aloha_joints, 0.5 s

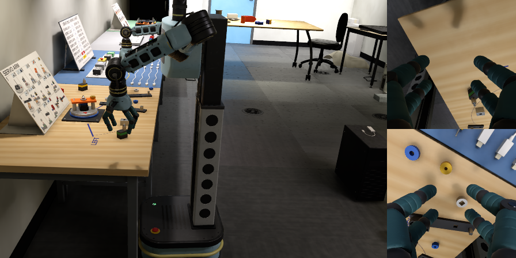R joints 98 110 -108 110 -92 83 -24, 296 -508 107, -3 8 -100, -91 -41 0, 36, tips 19 -26 131, 19 26 131, -19 26 131, -19 -26 131. L joints 30 120 -55 123 114 -62 163, 279 438 136, -6 -17 -98, 94 -34 0, 54, tips 19 35 131, 19 -35 131, -19 -35 131, -19 35 131. Torso joints 704. Base. Camera 200 1788 674, -12 -92 -37, -99 11 6
[0.530, 2.096, -0.961, 2.145, 1.989, -1.082, 2.839, 0.49, 0.019, 0.035, 0.131, 0.019, -0.035, 0.131, -0.019, -0.035, 0.131, -0.019, 0.035, 0.131, 1.714, 1.926, -1.883, 1.923, -1.599, 1.454, -0.419, 0.32, 0.019, -0.026, 0.131, 0.019, 0.026, 0.131, -0.019, 0.026, 0.131, -0.019, -0.026, 0.131, 0.704, 0.000, 0.000, 0.000]

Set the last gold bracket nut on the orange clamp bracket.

[0.530, 2.096, -0.960, 2.145, 1.989, -1.082, 2.840, 0.49, 0.019, 0.035, 0.131, 0.019, -0.035, 0.132, -0.019, -0.035, 0.132, -0.019, 0.035, 0.132, 1.673, 1.865, -1.968, 1.864, -1.606, 1.325, -0.430, 0.32, 0.019, -0.026, 0.131, 0.019, 0.027, 0.132, -0.019, 0.026, 0.131, -0.019, -0.027, 0.131, 0.704, 0.000, 0.000, 0.000]
